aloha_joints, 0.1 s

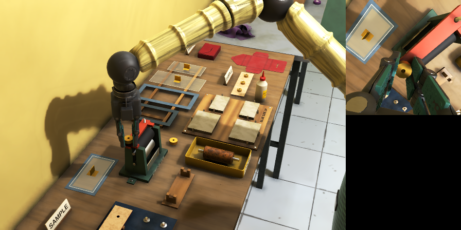R joints 128 12 55 81 132 75 113, 799 56 142, 0 1 -100, -87 -49 0, 23. Torso joints 441. Camera 311 946 931, 30 -76 -58, -93 -36 0
[2.237, 0.207, 0.959, 1.421, 2.311, 1.311, 1.966, 0.20, 0.441]

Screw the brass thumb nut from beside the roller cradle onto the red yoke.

[2.284, 0.173, 0.880, 1.417, 2.390, 1.270, 2.359, 0.11, 0.441]
